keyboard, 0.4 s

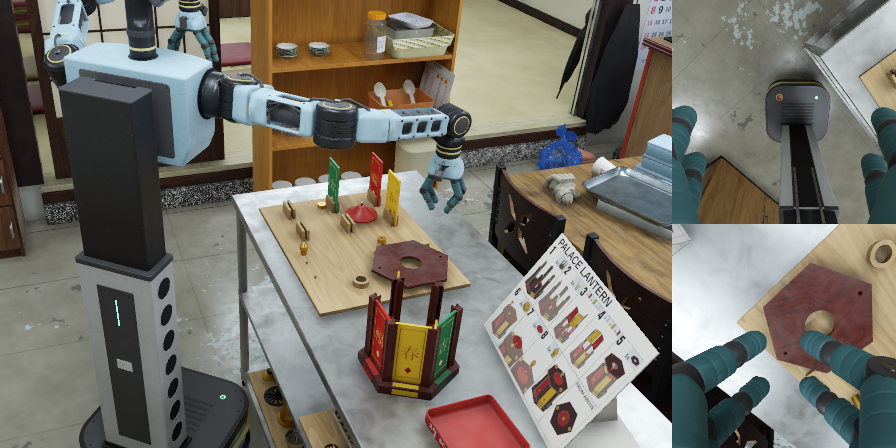R 301 868 1564, 0 100 -1, -94 0 35, 22, tips 19 -19 131, 19 19 131, -19 19 131, -19 -19 131. L -386 684 2051, 0 100 0, 94 0 -33, 112, tips 19 66 131, 19 -66 131, -19 -66 131, -19 66 131. Base. Camera 1126, 2 52 86, 100 -5 0

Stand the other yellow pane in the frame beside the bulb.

R> a27 w101 q13
